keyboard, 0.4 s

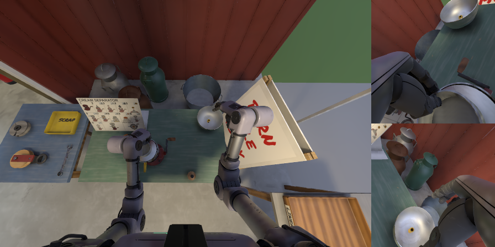R 189 592 264, 0 100 0, -50 0 87, 96, tips 15 -12 123, 26 105 124, 5 106 125, -16 106 122, -40 102 103. L -231 731 166, -8 99 -12, -50 -14 -86, 0, tips 15 -41 123, 21 -53 125, 5 -52 125, -12 -43 56, -28 -40 51. Base. Head 0 69. Camera 987, 0 93 36, 100 0 0

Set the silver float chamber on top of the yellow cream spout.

L> d1 f6 thumb -1 1 1 index 0 1 -1
